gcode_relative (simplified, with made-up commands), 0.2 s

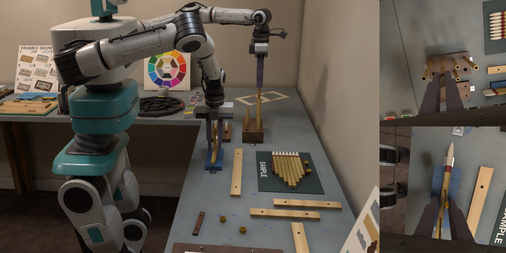R 409 34 55, 0 0 -100, 100 -4 0, 24. L 583 291 221, 1 0 -100, -4 -100 0, 10. Base. Camera 447 -1201 628, -9 92 -37, 100 9 -3

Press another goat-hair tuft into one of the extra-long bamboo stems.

T2 G91 G1 X0.0 Y0.0 Z0.0 A0.0 B0.0 C0.0 S0.0
